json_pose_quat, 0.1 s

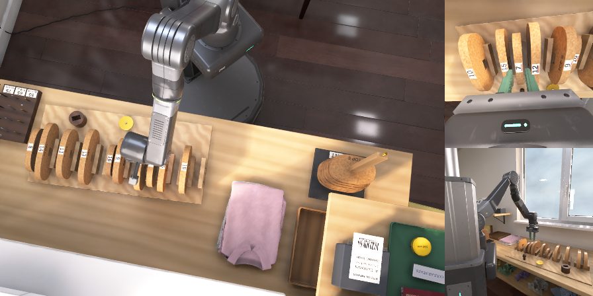R 280 -473 146, 0 0 -100, -72 -69 0, 26. Base. Camera 623 -439 1478, -16 14 -98, 62 78 1
{"arm": {"position": [0.280, -0.473, 0.146], "rotation": [0.000, -0.920, 0.391, 0.001], "gripper": 0.026}, "base": [0.000, 0.000, 0.000]}

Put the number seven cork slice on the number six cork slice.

{"arm": {"position": [0.281, -0.473, 0.142]}}
